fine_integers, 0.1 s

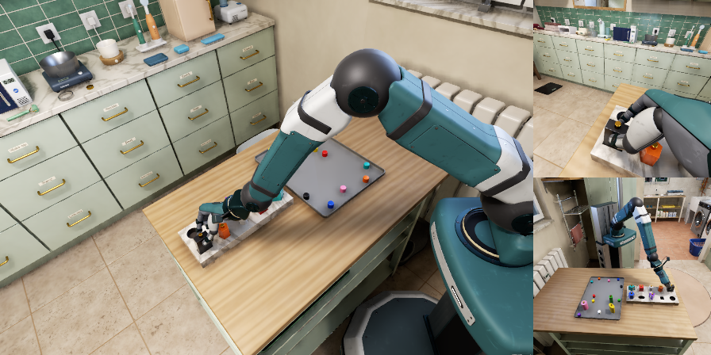R 698 -134 838, 41 39 -83, 64 -77 -4, 8, tips 15 30 124, 16 62 126, 6 44 66. Base. Camera 438 335 1550, 9 -69 -72, -100 -4 -9
69813,-13430,83801,-26322,-9425,-7943,831,1536,2961,12431,1575,6173,12559,631,4410,6645,0,0,0

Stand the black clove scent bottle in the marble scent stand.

69823,-13444,82786,-26355,-9417,-7941,0,1530,3482,12323,1637,5773,12393,623,4407,6629,7,0,-3
